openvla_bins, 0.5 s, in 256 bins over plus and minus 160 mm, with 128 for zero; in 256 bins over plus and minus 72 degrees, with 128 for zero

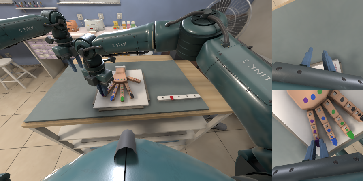R -152 7 445, -2 70 72, 92 29 -26, 13. L -316 -125 514, 0 70 71, 46 -63 62, 30. Base. Head -4 45. Camera 376, 0 -70 -71

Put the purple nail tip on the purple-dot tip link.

128 123 123 128 128 128 0 128 128 128 128 128 128 70 128 128 128 128 128
